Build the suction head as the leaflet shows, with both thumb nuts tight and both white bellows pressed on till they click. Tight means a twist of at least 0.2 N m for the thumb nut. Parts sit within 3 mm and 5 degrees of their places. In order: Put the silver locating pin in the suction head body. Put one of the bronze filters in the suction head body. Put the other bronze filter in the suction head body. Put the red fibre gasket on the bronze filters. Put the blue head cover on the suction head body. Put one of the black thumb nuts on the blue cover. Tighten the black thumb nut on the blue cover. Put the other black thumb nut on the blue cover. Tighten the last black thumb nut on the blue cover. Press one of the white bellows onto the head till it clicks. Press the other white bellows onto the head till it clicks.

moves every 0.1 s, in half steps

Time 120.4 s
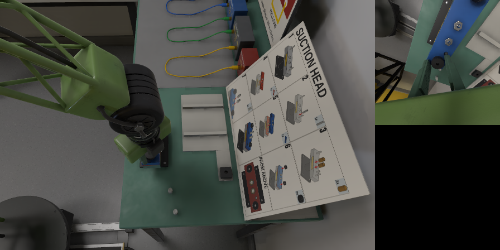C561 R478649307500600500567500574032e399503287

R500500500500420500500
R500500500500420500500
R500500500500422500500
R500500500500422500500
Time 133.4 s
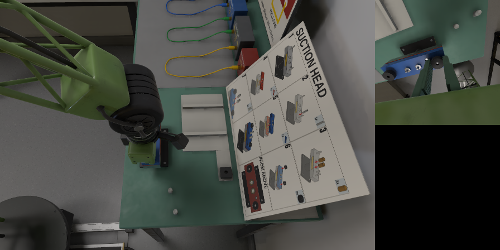C561 R478649308500600500499500400024e399503287

R500500500500506500500
R500500500500534500500
R502500499500564500500
R502500499500576500500
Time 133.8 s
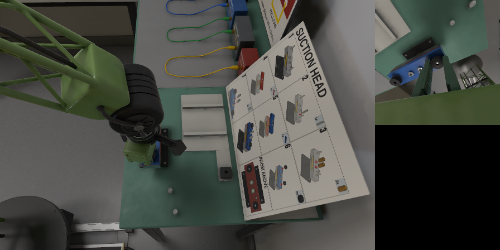C561 R478649308500600500473500404024e399503287

R502500499500578500500
R500500500500580500500
R500500500500580500500
R502500499500580500500
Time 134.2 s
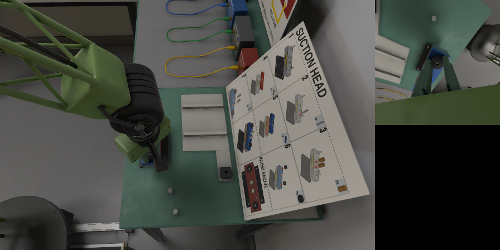C561 R478649308500600500423500436024e399503287

R500500497500580500500
R500500497502578499500
R499500498500578500500
R499500498500580500500
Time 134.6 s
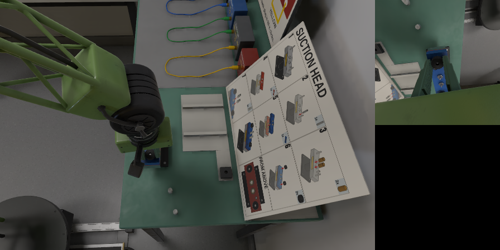C561 R478649308500600500400500492024e399503287

R500500497500580500500
R500500497500578500500
R499500498500578500500
R499500498500580500500
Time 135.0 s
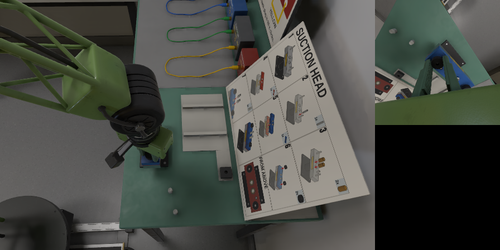C561 R478649308500600500414500550024e399503287

R499500498500580500500
R499500498500578500500
R499500498499578498500
R499500498499580498500
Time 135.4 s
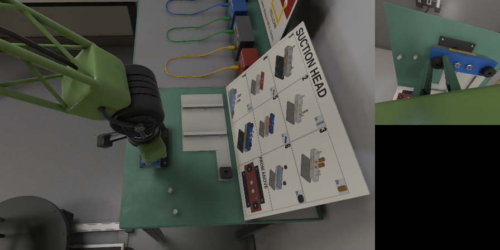C561 R478649308500600500458500591024e399503287

R499500498500580500500
R499500498500578500500
R499500498498578501500
R499500498498580501500
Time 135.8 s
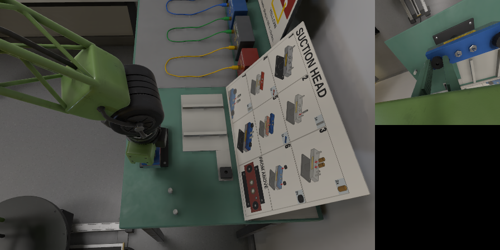C561 R478649308500600500510500599024e399503287

R499500498500580500500
R499500498500578500500
R499500498500578500500
R500500500500578500500
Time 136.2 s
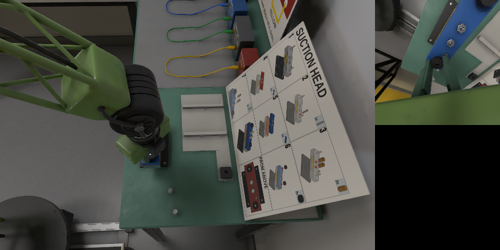C561 R478649307500600500571500570024e399503287

R500500500500580500500
R500500500500580500500
R500500500500578500500
R500500500500578500500
